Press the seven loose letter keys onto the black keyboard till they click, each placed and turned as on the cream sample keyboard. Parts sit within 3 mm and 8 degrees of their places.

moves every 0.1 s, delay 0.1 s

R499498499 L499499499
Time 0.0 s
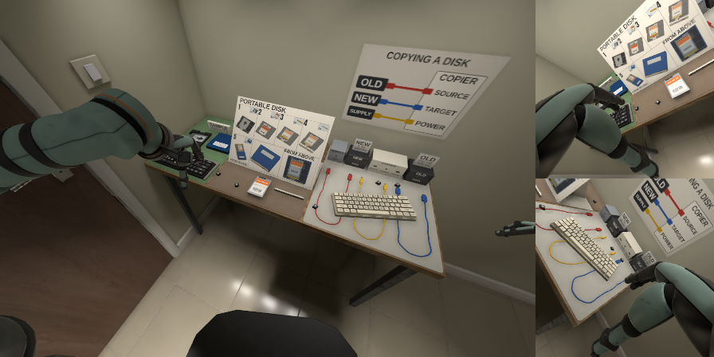C547 R627598283500600500509500600081t513490603i518589604m503590605e622593199 L457580328500600500491500400081t513510603i518411604m503410605e384552284 E505543

B504499497
B514498489
B526496479
B538493469
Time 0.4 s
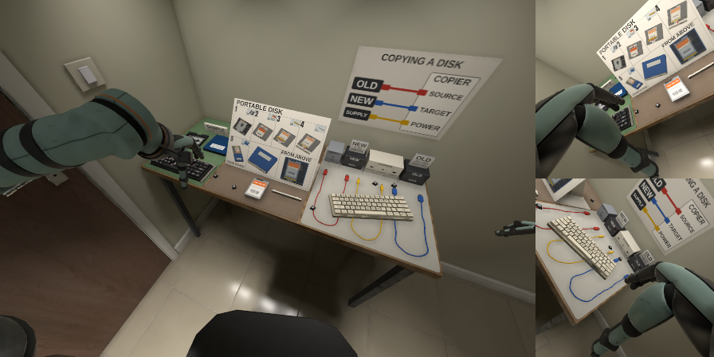C547 R627597284500600501509499600081t513490603i518589604m503590605e623593202 L457580329500600501491501400081t513510603i518411604m503410605e385552287 E505543

R502502507 B548490461
B554489456
B558488452
B559487452
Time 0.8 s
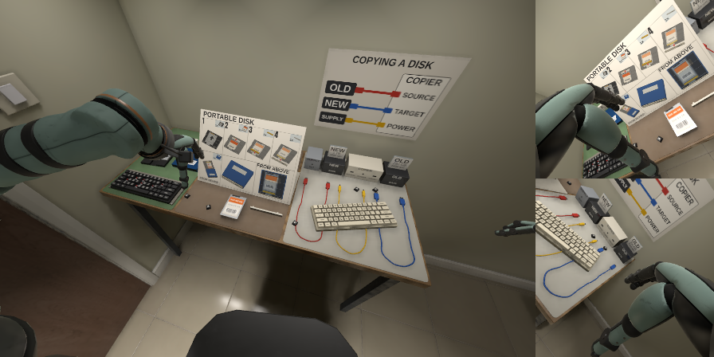C547 R627598283500600500509500600081t513490603i518589604m503590605e622593198 L457581328500600500491500400081t513510603i518411604m503410605e382552279 E505543

B557488454
B552490458
B544491465
B532494474
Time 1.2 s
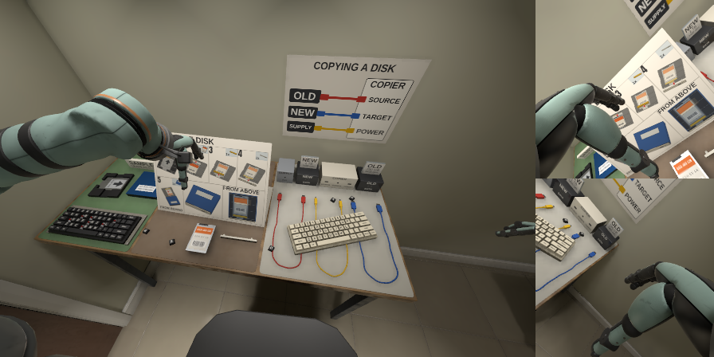C548 R627598282500600500509500600081t513490603i518589604m503590605e622593197 L457581327500600499491499400081t513510603i518411604m503410605e383552282 E505543

B520497483
hold
hold
hold
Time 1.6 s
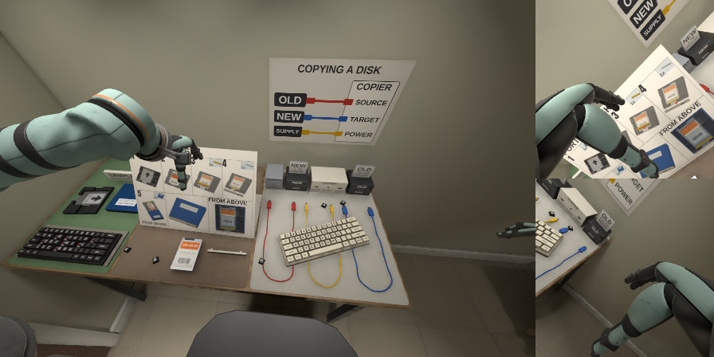C548 R627598282500600500509500600081t513490603i518589604m503590605e621593196 L456580326500600500491500400081t513510603i518411604m503410605e383551282 E505543

hold
hold
hold
hold
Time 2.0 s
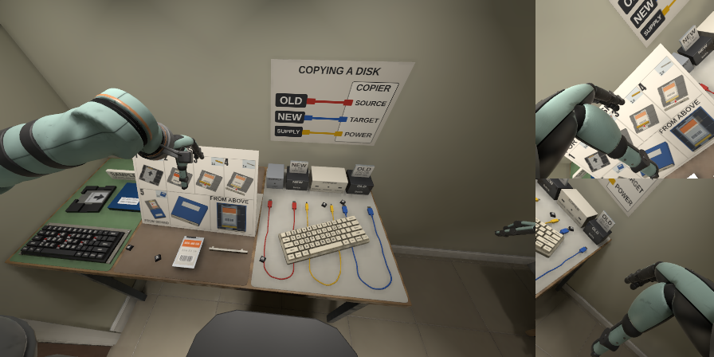C547 R627598283500600500509500600081t513490603i518589604m503590605e622593199 L457581328500600500491500400081t513510603i518411604m503410605e384552284 E505543

hold
hold
hold
E503500
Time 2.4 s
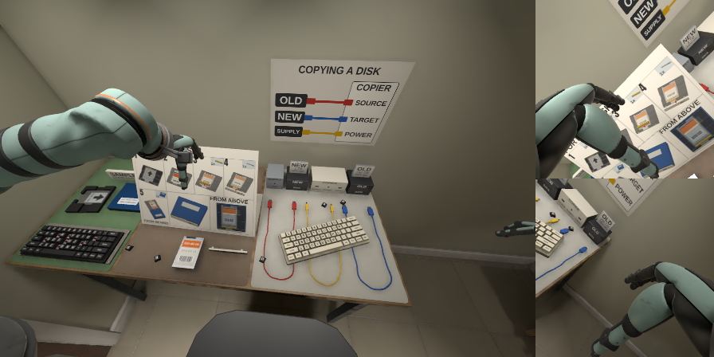C547 R627598283500600500509500600081t513490603i518589604m503590605e622593199 L457580328500600500491500400081t513510603i518411604m503410605e384552285 E505543

E519500
E540500
E554500
E546500
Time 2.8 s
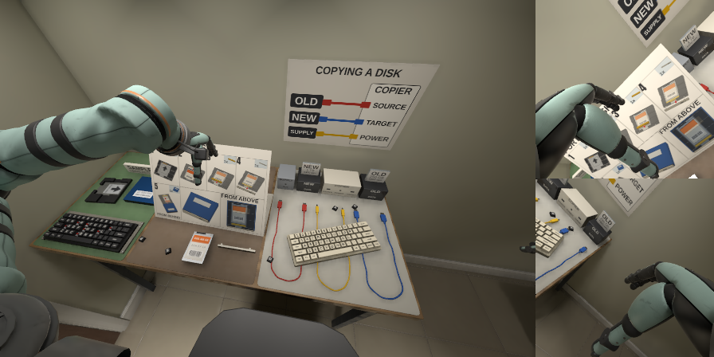C547 R632598270500600500519500598081t513490603i518589604m503590605e619593187 L467581332500600500481500402081t513510603i518411604m503410605e390552296 E511543

hold
hold
hold
hold
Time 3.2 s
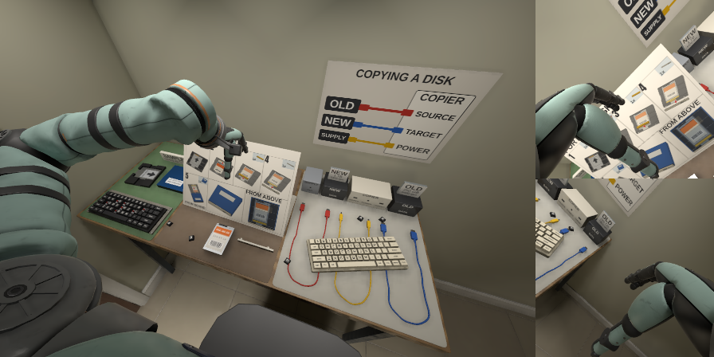C547 R637598253500600500531500595081t513490603i518589604m503590605e613593172 L481581335500600500469500405081t513510603i518411604m503410605e400552310 E518543

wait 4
Li501500500
Lm501500500
Li502500500m502500500
hold
hold
hold
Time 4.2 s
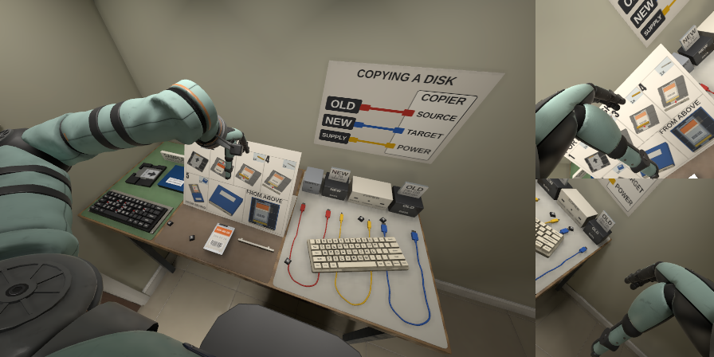C547 R637598253500600500531500595081t513490603i518589604m503590605e613593172 L481581335500600500468500405081t513510603i520411604m505410605e400552310 E519543

hold
L500500499i500501500
L503505496500501500500t500494501i500509501m500506500
L506511493500504500500t500489501i500514501m500512500
L510517489500511500500t500488501i500513500m500512500
L513523486500519500500t500488500i500512500m500512500
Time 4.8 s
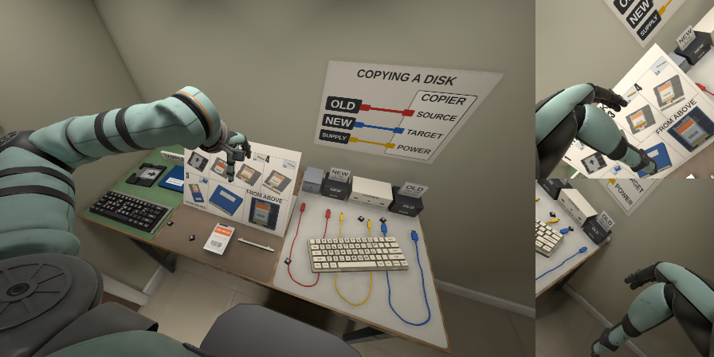C547 R637598253500600500531500595081t513490603i518589604m503590605e613593172 L482583334500600500466500406074t513505604i520420605m505416605e401554310 E519543

L516530483500527499500t500489500i500512500m500512500
L519536481500531499500t500488500i500512500m500512500
L520537480500532499500t500488500i500510500m500512500
L521537480500533500500t500490500i500505500m500505500e508542491
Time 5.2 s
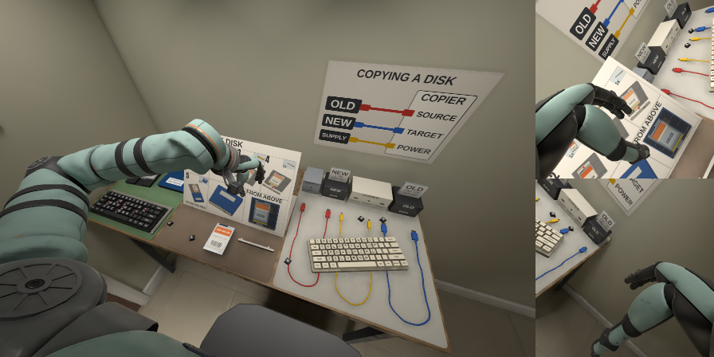C547 R637598253500600500531500595081t513490603i518589604m503590605e613593172 L490597327500600500433500426044t513490605i520435605m505432605e402569309 E519543

L521537479500533500500t500497500i500503500m500505500
L521537479500532499500t500497500m500504500
L521537480500532499500t500497499i500503499m500503499
L521537480501533499500t501488497i499506499m500506498
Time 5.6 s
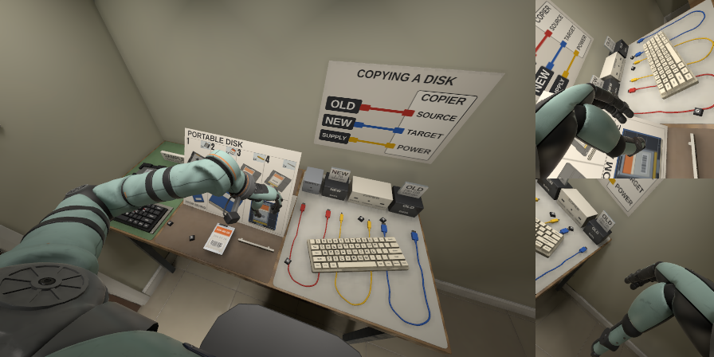C547 R637598253500600500531500595081t513490603i518589604m503590605e613593172 L500614318499600500405499467029t513482605i520441605m505440605e406586305 E519543

L520537480501533499500t500498500i500501500m500501500
L520536480500532500500t500494499i500502500m500504500e525522499
L519536481500532500500t499505501i501496501m500498501e528521499
L517536483500531500500
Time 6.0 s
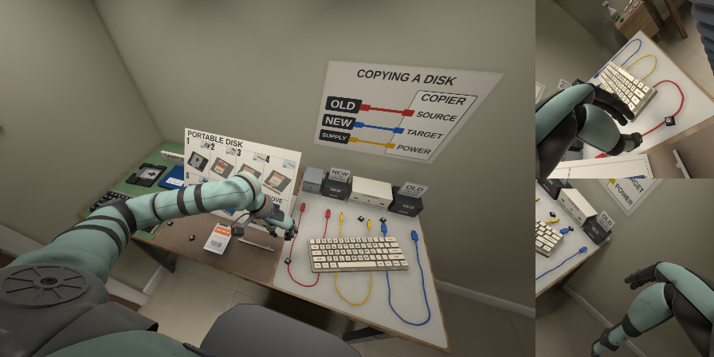C547 R637598253500600500531500595081t513490603i518589604m503590605e613593172 L510632310500600500401500517020t513476604i520444605m505443605e416596304 E519543

L511531488500526500500
L506525493500520499500i500499500
L502517497501513499500
L499510499501507500500
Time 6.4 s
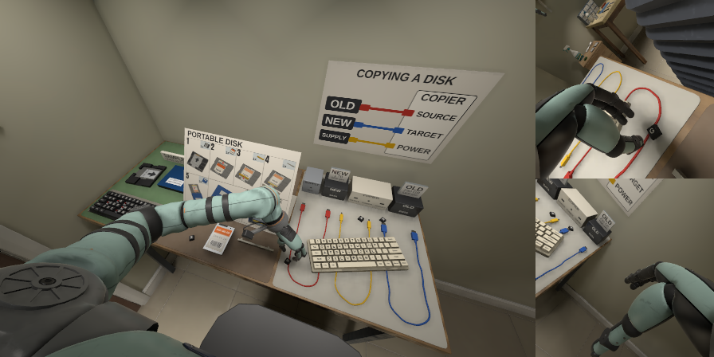C547 R637598253500600500531500595081t513490603i518589604m503590605e612593172 L515648304500600499418501557026t512480604i520441606m505442605e427603304 E519543

L498504499500503500500
L499500500500501500500
hold
hold
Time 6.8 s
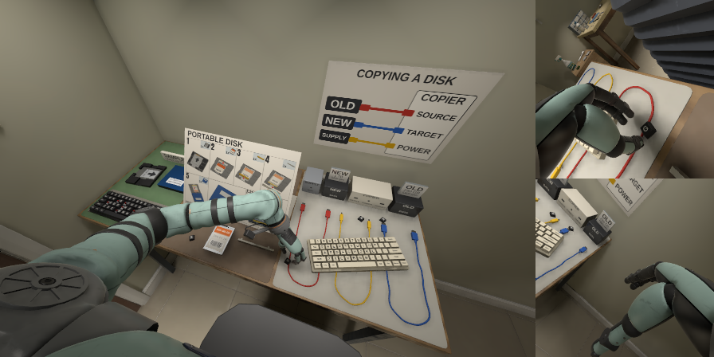C547 R637598253500600500531500595081t513490603i518589604m503590605e613593172 L515650304500600500420500560026t512480604i520441605m505442605e428603304 E519543

L499498499
hold
L498500499t501498500i500502500m500501500
L498502498t501492499i499505499m500504499
L497504497t500498500i500502500m500501500
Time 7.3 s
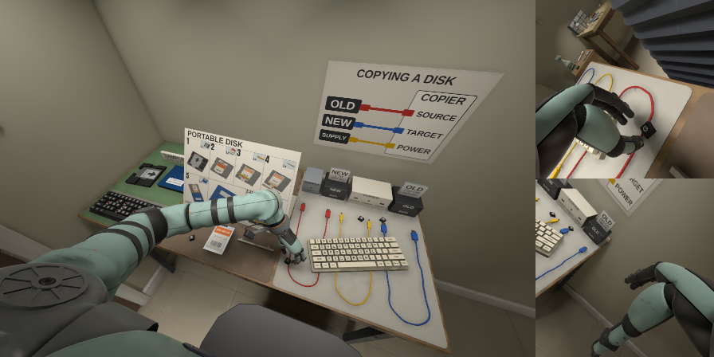C547 R637598253500600500531500595081t513490603i518589604m503590605e613593172 L515650304500600500420500560024t513479604i520442605m505442605e428603304 E519543

L496507496t501492498i500504499m500504499
L496509496500501500500t500503501i500499501m500499501
L497509498
L499507499i500498500
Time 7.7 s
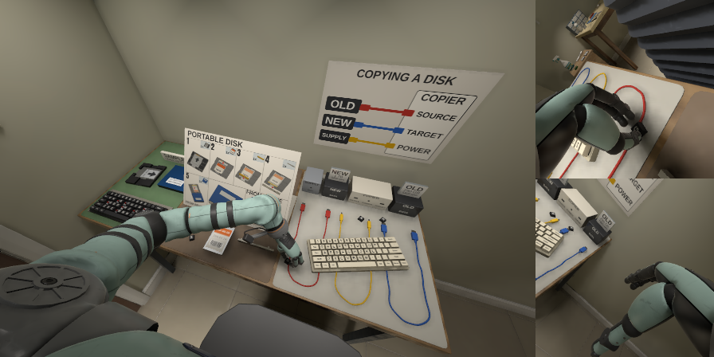C547 R637598253500600500531500595081t513490603i518589604m503590605e613593172 L514654303500600500421500561018t513475604i520445605m505444605e427604302 E519543

L499505499m500499500
hold
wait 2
Lt500494500i500504500m500505500
L499499500
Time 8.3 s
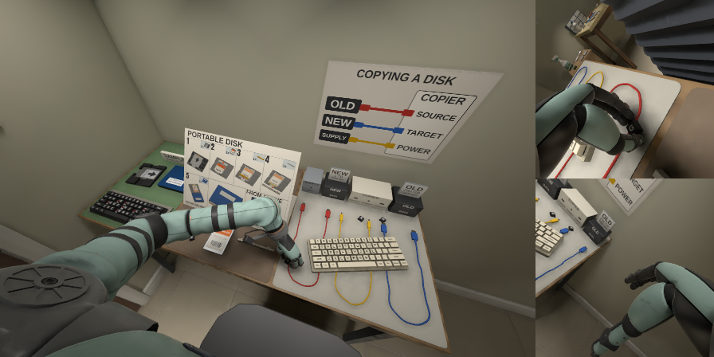C547 R637598253500600500531500595081t513490603i518589604m503590605e613593172 L514656303500600500421500561022t513478605i520444605m505443605e428605301 E519543

Lt500494500i500504500m500505500
L499499499t500493499i500504500m500505500
Lt500492499i500504500m500505500
Lt500497499i500505500m500501500
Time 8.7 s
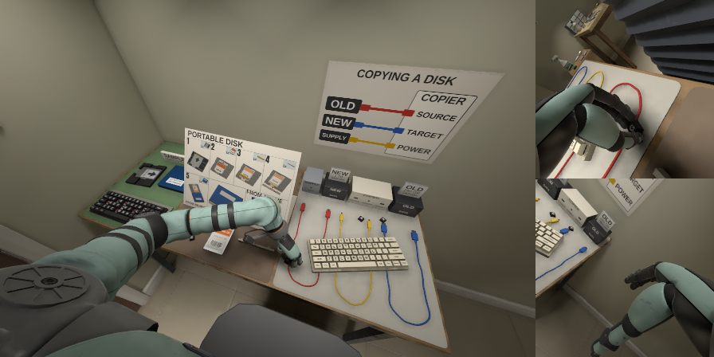C547 R637598253500600500531500595081t513490603i518589604m503590605e613593172 L514656303500600500421500561013t513474605i520448605m505449606e428605301 E519543

Lt500494498i500501499m500502498
Lt500492497i499501499m500503498
hold
Lt501493498
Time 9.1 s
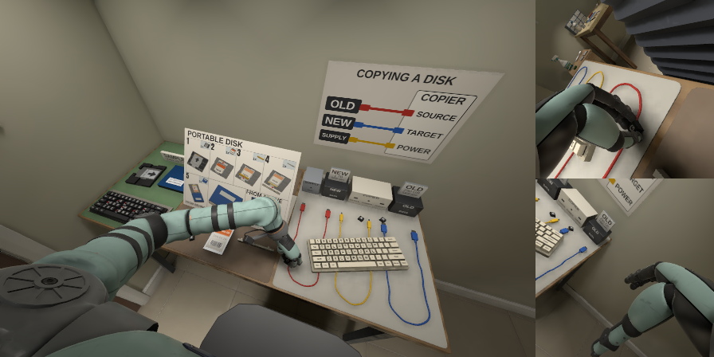C547 R637598253500600500531500595081t513490603i518589604m503590605e613593172 L514656303500600500421500561012t513473605i520449605m506449605e427605301 E519543

L499498499
L498498499
hold
hold
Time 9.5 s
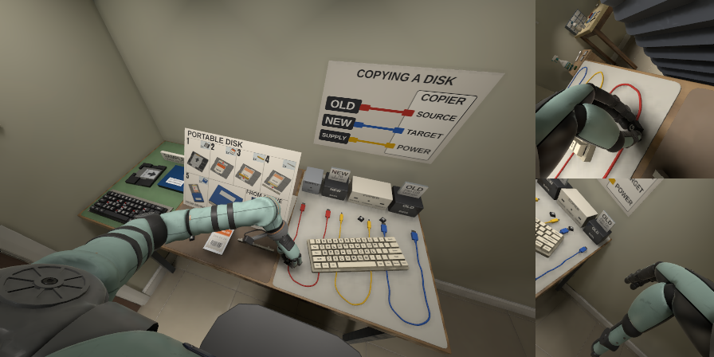C547 R637598253500600500531500595081t513490603i518589604m503590605e613593172 L514655302500600500421500561012t513473604i519448605m506449605e427605301 E519543

hold
L499491500
L499483500500498500500
L496474500500495500500
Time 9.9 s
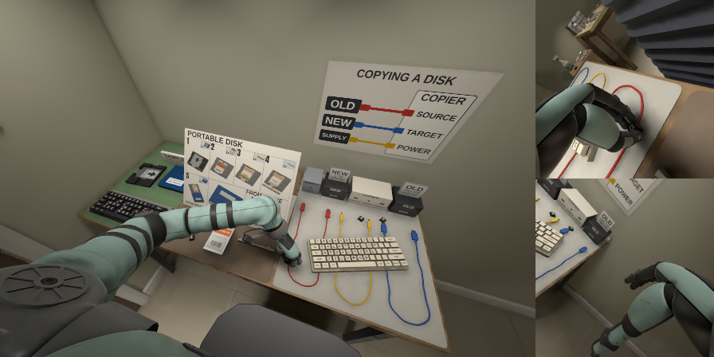C547 R637598253500600500531500595081t513490603i518589604m503590605e613593172 L514653303500600500420500561012t513473604i519448605m506449605e427605302 E519543

L491467502500491499500
L479470506500488499500e473487499
L467477510500486500500e464487493
L457486513500485500500e457485486
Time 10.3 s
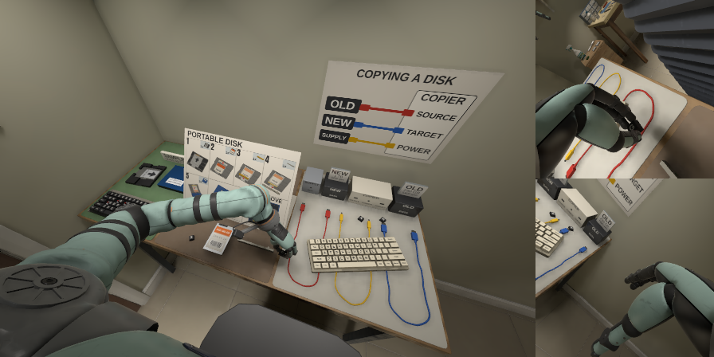C547 R637598253500600500531500595081t513490603i518589604m503590605e612593172 L507641305501600500412500548012t513473604i519448605m506449605e419599303 E519543

L451494514499485500500e454483480
L448497516499484500500e454481475
L446499517500484500500
L444500517500483501500
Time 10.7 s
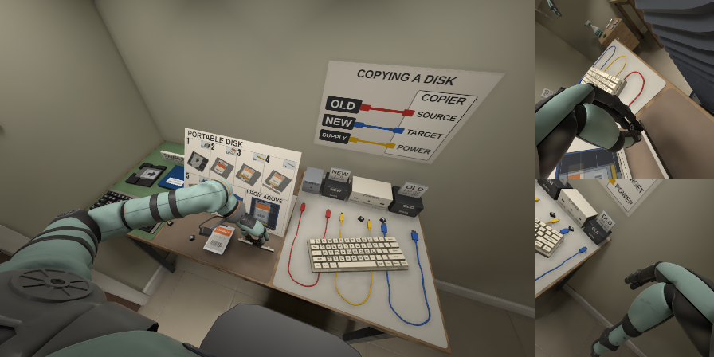C547 R637598253500600500531500595081t513490603i518589604m503590605e613593172 L486638312501600500403501525012t513473604i519448605m506449605e399592295 E519543

L443500518500482501500
L442500518500482500500
L442499518500482500500t500494499i500503499
L443499518500482501500e479473473
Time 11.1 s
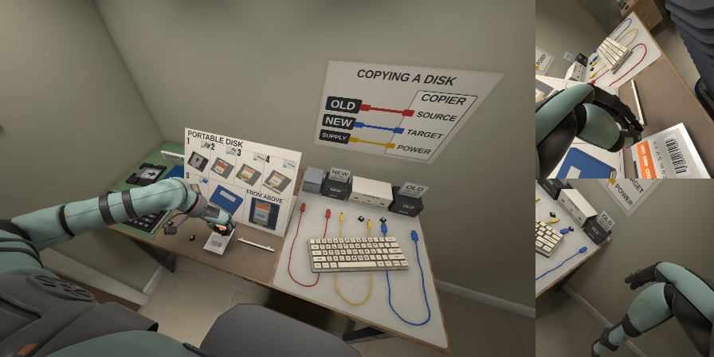C547 R637598253500600500531500595081t513490603i518589604m503590605e613593172 L458638321501600500400501494012t513473604i520448605m506449605e380575279 E519543

L444500518500482501500e484476476
L443500518500482500500e487477478
L442499518500482500500e490481480
L441499519500482501500e493488483
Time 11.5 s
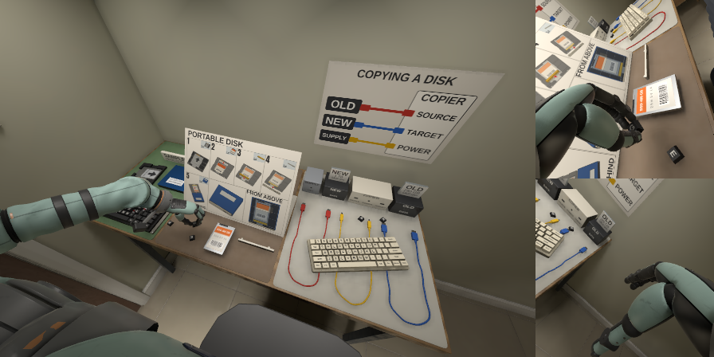C547 R637598253500600500531500595081t513490603i518589604m503590605e613593172 L436638328501600500405501470011t513473605i520449605m506449605e374567271 E519543

L441500519500482501500
L441500519500481501500
L441500518500481501500
L441500518500481501500
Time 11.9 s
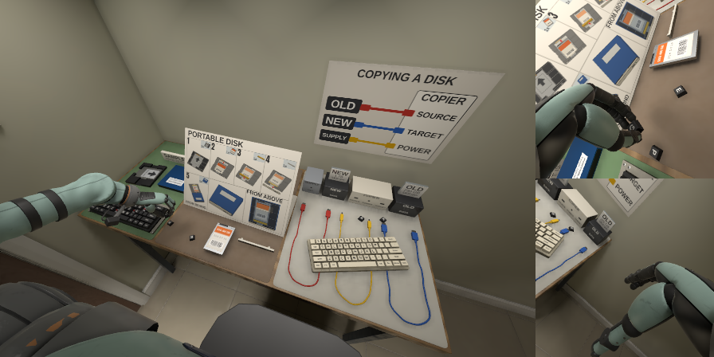C547 R637598253500600500531500595081t513490603i518589604m503590605e613593172 L406638338501600500419501441011t513473605i520449605m506449605e372564262 E519543

L441500519500481501500
L441500519500481501500e502506503
L442500518500481501500e503507508
L445501518500482501500e505510512
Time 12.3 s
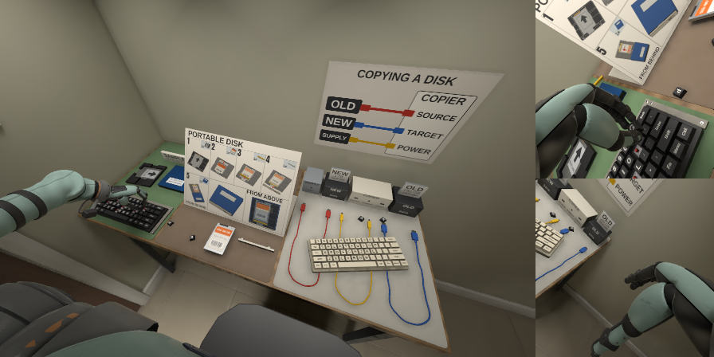C547 R637598253500600500531500595081t513490603i518589604m503590605e613593172 L379638347501600500439500421011t513473605i520449605m506449605e373568264 E519543

L449502517500484501500e507513516
L458504514500486501500e508513516
L467506511500487501500e508513516
L477510507500490501500e508513515
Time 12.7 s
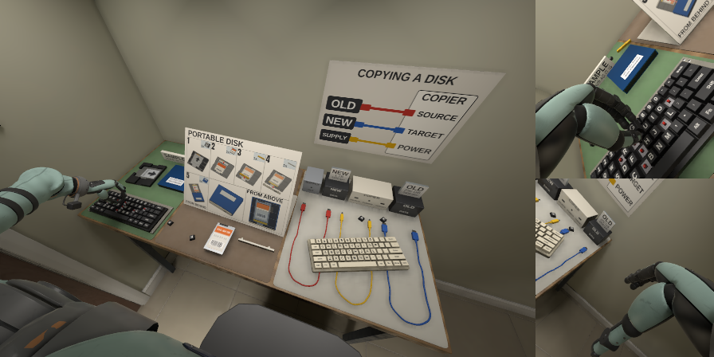C547 R637598253500600500531500595081t513490603i518589604m503590605e613593172 L361639352501600500456500410011t513473605i520449605m506449605e375572269 E519543

L486514504500493501500e508512512
L494514502500495501500
L500511501500496500500
L501505500
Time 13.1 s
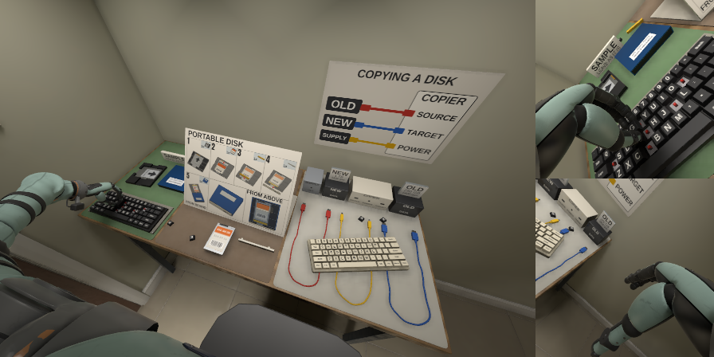C547 R637598253500600500531500595081t513490603i518589604m503590605e613593172 L355645354501600500466500406011t513473605i520449605m506449605e379577274 E519543

L501500500500500501500
hold
L501499499
hold
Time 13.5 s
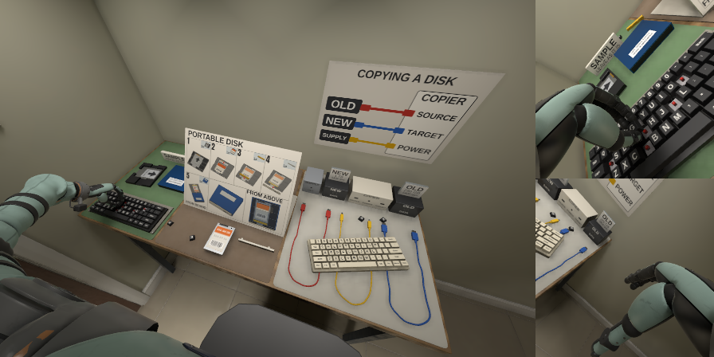C547 R637598253500600500531500595081t513490603i518589604m503590605e613593172 L355646354500600500466500406011t513473605i520449605m506449605e379578274 E519543

L501499499
L501500499
L502502500
L502504500
L501504499
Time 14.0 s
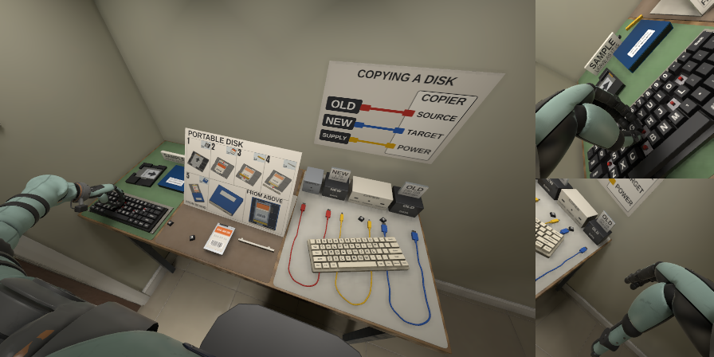C547 R637598253500600500531500595081t513490603i518589604m503590605e613593172 L356647354500600500466500406011t513473605i520449605m506449605e379579275 E519543

L501503499
L500501499
L500500499t500495499i500502500m500502499
Lt500498500i500501500m500501500
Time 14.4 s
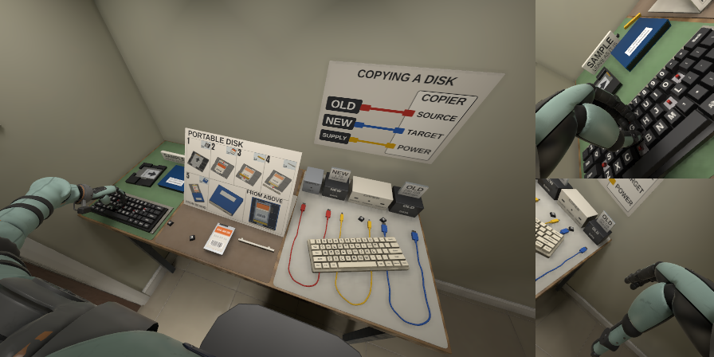C547 R637598253500600500531500595081t513490603i518589604m503590605e613593172 L356649354500600500466500406011t513473605i520449605m506449605e380580275 E519543

Lt500501500i500499500m500499500
Lt500501500m500499500
Lt500502500i500498500m500498500
Li500498500
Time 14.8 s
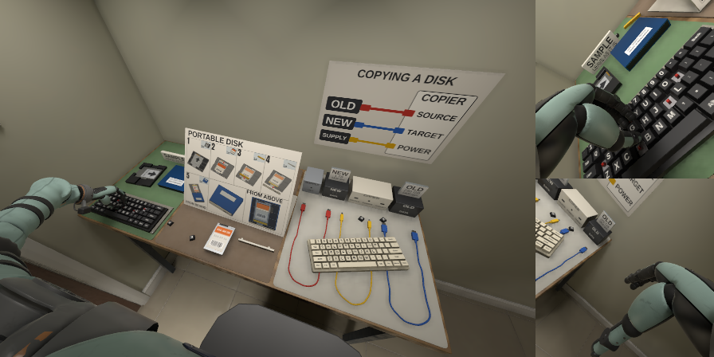C547 R637598253500600500531500595081t513490603i518589604m503590605e613593172 L356649354500600500466500406014t513475605i520448605m506448605e380580275 E519543

Li500499500
Lm500499500
hold
Lt500499499
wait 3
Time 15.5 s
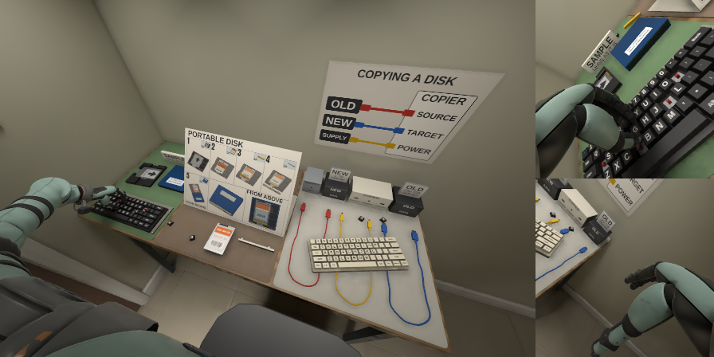C547 R637598253500600500531500595081t513490603i518589604m503590605e613593172 L356649354500600500466500406016t513475604i520446605m506446606e380580275 E519543

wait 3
L502498500
hold
hold
L500498499
hold
L499498499
L498497499
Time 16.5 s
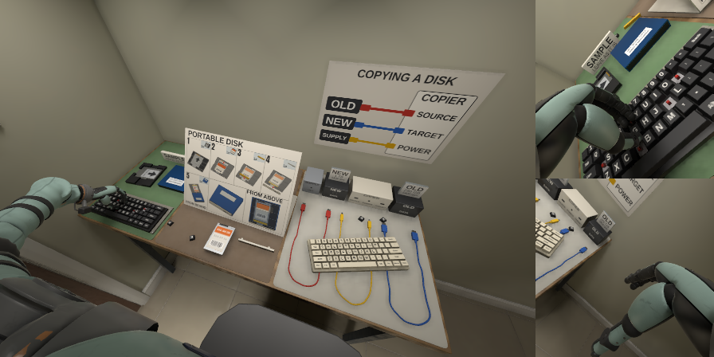C547 R637598253500600500531500595081t513490603i518589604m503590605e613593172 L356649354500600500466500406016t513475604i520446605m506446606e380580275 E519543

L498497499t500496500i500505500m500506500
hold
L500498500t500496500i500505500m500506499
Lt500496500i500505500m500506499
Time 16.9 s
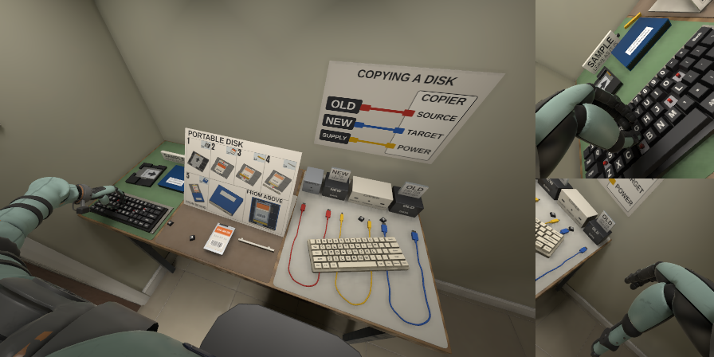C547 R637598253500600500531500595081t513490603i518589604m503590605e613593172 L356649354500600500466500406008t513472604i520450605m506451606e380580275 E519543

Lt500496500i500505500m500506500
Lt500496500i500506500
Lt500496500
Lt500496500
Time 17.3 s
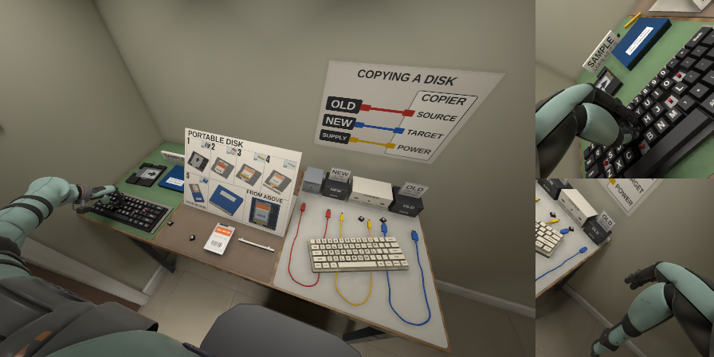C547 R637598253500600500531500595081t513490603i518589604m503590605e613593172 L356649354500600500466500406000t513467604i520456606m506457606e380580275 E519543

L500499499t500498500i499502499m499501499
L500500499t500496498i499503498m499503498
L500501500t501491497i499505498m499505498
L500502500500498500500t500496498i500502499m500502499
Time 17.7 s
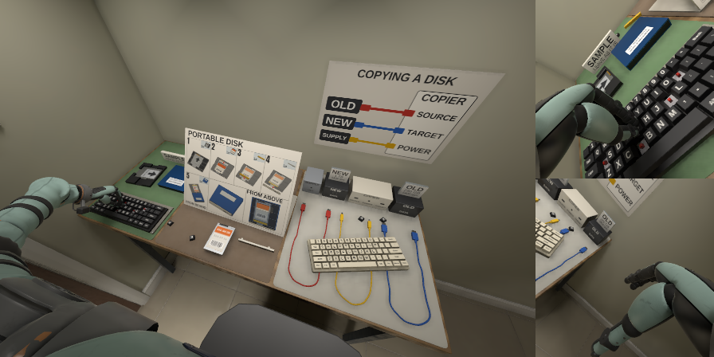C547 R637598253500600500531500595081t513490603i518589604m503590605e613593172 L356649354500600500466500406000t513466604i520458605m505458605e380580275 E519543

L501502499t500497499i499503499m500503499
L501503499t501494498i499504499m500504499
L500503499500500500500i499503499m500503499
Li499503499m500504499
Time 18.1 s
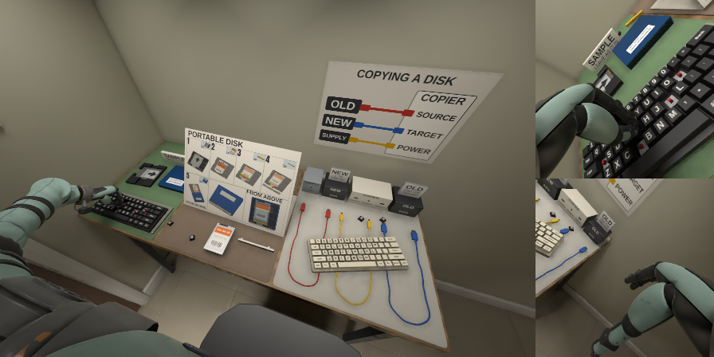C547 R637598253500600500531500595081t513490603i518589604m503590605e613593172 L355650355500600500468500405000t513466604i520460605m505459605e380580276 E519543

hold
hold
L501504498
L501505498
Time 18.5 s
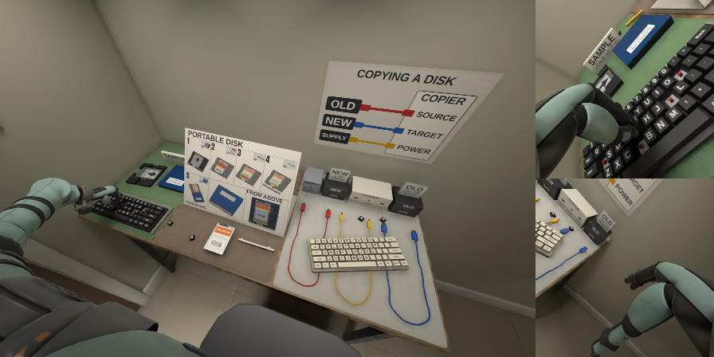C547 R637598253500600500531500595081t513490603i518589604m503590605e613593172 L355650355500600500468500405000t513467604i520461604m506461605e380581275 E519543

Lm499502499
hold
hold
hold
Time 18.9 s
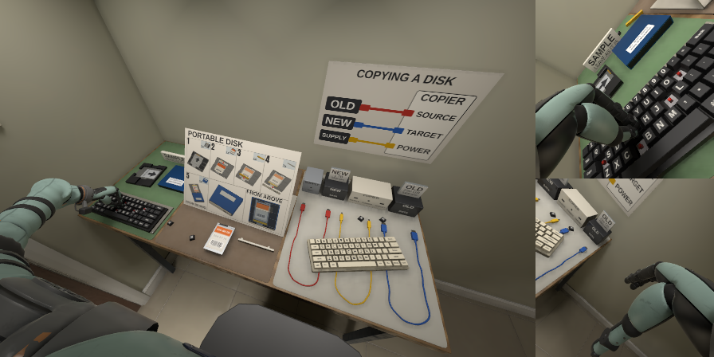C547 R637598253500600500531500595081t513490603i518589604m503590605e613593173 L355650355500600501468500405000t512467604i519461604m505461604e380581276 E519543

L500497499t501493498
L501489498500503499500t501498499i501496501m501496500
L507476497500510500500t501507500i501488502m501488501
L516469493500518500500t500513500i501482501m501482500
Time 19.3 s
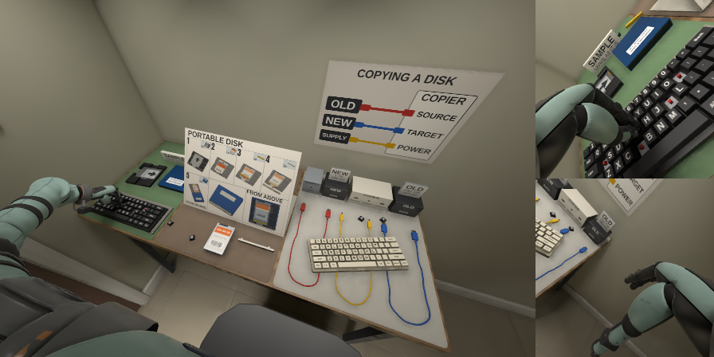C547 R637598253500600500531500595081t513490603i518589604m503590605e613593172 L356648354500600500466500406000t512466604i520461605m505460605e379579274 E519543

L532475486500524500500i501483500m500485500
L546485481500528500500t500508500i500489499e490486484
L552493479500530499500i500494499e493490487
L553497479499530499500
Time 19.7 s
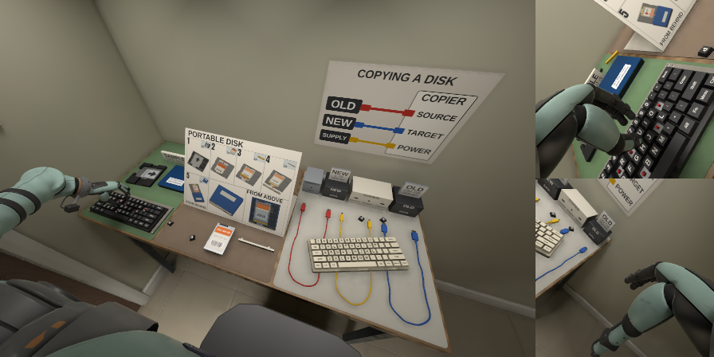C547 R637598253500600500531500595081t513490603i518589604m503590605e613593172 L369639349499600501437500423023t512478604i521444606m506443605e375572268 E519543

L554498479499530499500
L554498479499530499500
L554499478499523499500
L554499478500514498500
